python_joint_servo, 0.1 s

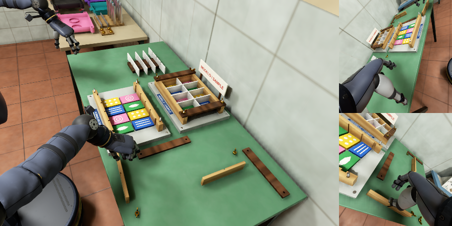R joints 67 99 -80 133 50 -59 65, 406 -410 94, 0 -1 -100, 96 -29 0, 28, tips 15 25 125, 24 69 126, 6 68 125, -10 40 66, -21 39 59. L joints 119 77 -117 117 109 -53 -21, 459 269 173, 1 0 -100, -57 82 -1, 96, tips 15 9 124, 24 -102 125, 6 -102 125, -10 -41 66, -21 -39 60. Torso joints 657. Base. Camera 181 -884 801, 48 55 -68, 80 -59 9
right.servo_j([1.176, 1.720, -1.397, 2.328, 0.867, -1.034, 1.137])
right.gripper.move(0.028)
right.move_thumb(0.015, 0.025, 0.125)
right.move_index(0.024, 0.069, 0.126)
right.move_middle(0.006, 0.068, 0.125)
right.move_ring(-0.010, 0.040, 0.066)
right.move_little(-0.021, 0.039, 0.059)
left.servo_j([2.083, 1.339, -2.049, 2.040, 1.897, -0.917, -0.363])
left.gripper.move(0.096)
left.move_thumb(0.015, 0.009, 0.124)
left.move_index(0.024, -0.102, 0.125)
left.move_middle(0.006, -0.102, 0.125)
left.move_ring(-0.010, -0.041, 0.066)
left.move_little(-0.021, -0.039, 0.060)
torso.move(0.657)
base.move(0.000, 0.000, 0.000)

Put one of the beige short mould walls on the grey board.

right.servo_j([1.210, 1.804, -1.499, 2.327, 0.846, -0.938, 1.108])
right.move_thumb(0.015, 0.026, 0.125)
right.move_index(0.023, 0.068, 0.125)
right.move_little(-0.021, 0.040, 0.059)
left.servo_j([2.080, 1.338, -2.051, 2.040, 1.895, -0.914, -0.364])
torso.move(0.658)
